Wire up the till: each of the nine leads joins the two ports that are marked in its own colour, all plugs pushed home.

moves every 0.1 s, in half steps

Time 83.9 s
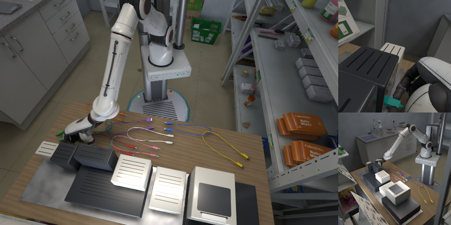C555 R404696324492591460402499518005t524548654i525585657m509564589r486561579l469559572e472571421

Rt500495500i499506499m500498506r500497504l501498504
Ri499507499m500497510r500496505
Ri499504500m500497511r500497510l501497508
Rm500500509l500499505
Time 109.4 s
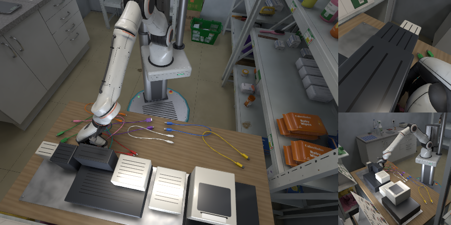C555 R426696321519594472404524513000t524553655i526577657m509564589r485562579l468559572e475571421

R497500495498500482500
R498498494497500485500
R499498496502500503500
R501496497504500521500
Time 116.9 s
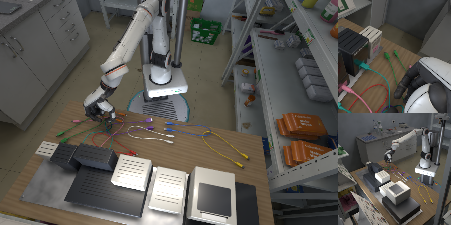C555 R432675352516595473403520513009t524545655i525589657m509562605r486557594l470556584e490588465

R500538500e500540500
R500540500e500542500
R501540502e501542502
R501534502e501540502
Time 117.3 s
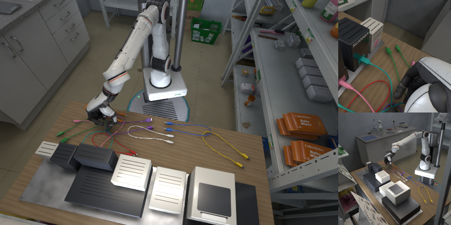C555 R432684352516595473403520513009t524545655i525589657m509562605r486557594l470556584e490597465

R501526502e502540503
R500516500e501528502
hold
hold
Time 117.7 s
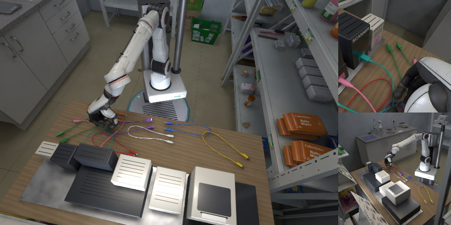C555 R432687352516595473403520513009t524545655i525589657m509562605r486557594l470556584e490603465

hold
hold
hold
R524500503498490501500
R549502505497482502500
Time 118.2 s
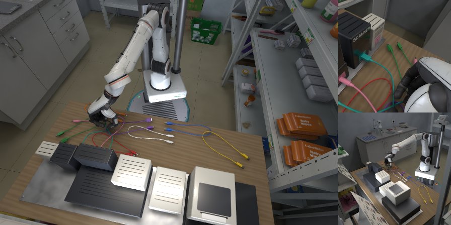C555 R433688352517595474403520510009t524545655i525589657m509562605r486557594l470556584e491603466

R567502506495474503500
R573502504495468503500
R570502504495466503500
R565502504495464503500
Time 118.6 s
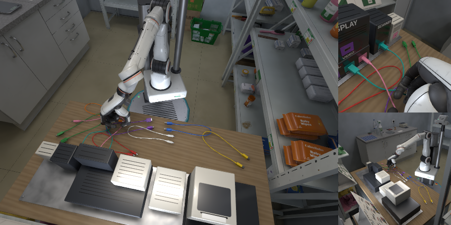C555 R448688353520595474402517488009t524545655i525589657m509562605r486557594l470556584e494602476

R561502505495464503500
R560502503495466503500
R558502504494466502500
R555500504494464502500
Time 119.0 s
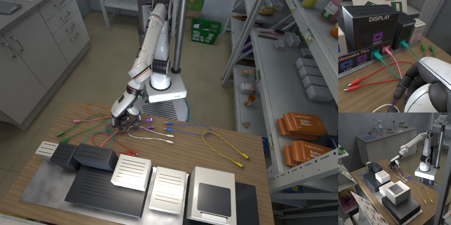C555 R461689353523595477408513463009t524545655i525589657m509562605r486557594l470556584e496602484

R555500504495464503500
R557502503495464503500
R557502503494466502500
R557502503494466502500
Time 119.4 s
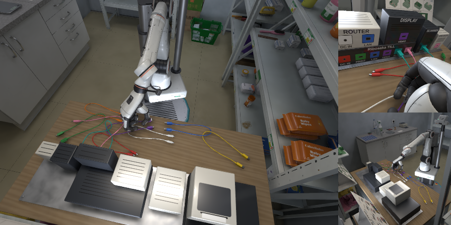C555 R474689354526595480421509440009t524545655i525589657m509562605r486557594l470556584e497602490

R556500501494466502500
R559502502495464503500
R564502503495464503500
R569504502494464502500
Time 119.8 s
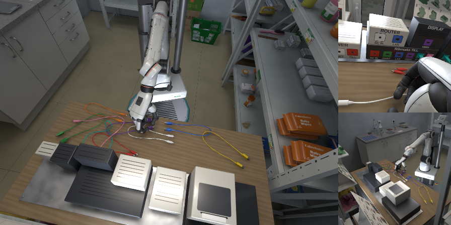C555 R487690355527595483439504421009t524545655i525589657m509562605r486557594l470556584e497603494

R576506502496464501500
R577512504496468501500
R557520503496478501500
R530526502497488499500
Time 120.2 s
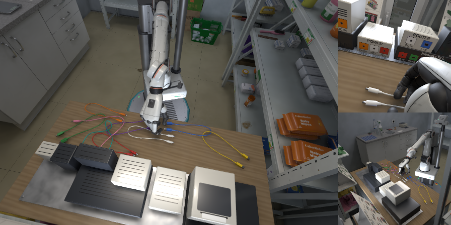C555 R502693355528595487458500409009t524545655i525589657m509562605r486557594l470556584e496603495

R510520501
hold
R500500500
hold
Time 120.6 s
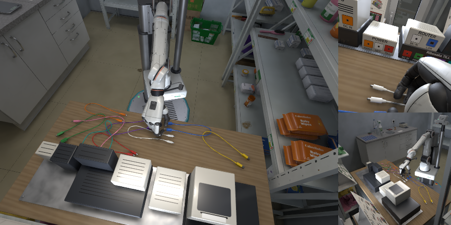C555 R503695355529595487460500409009t524545655i525589657m509562605r486557594l470556584e496603494

R502500499
R515502490499502496500
R530506480498506494500
R538516474497510492500
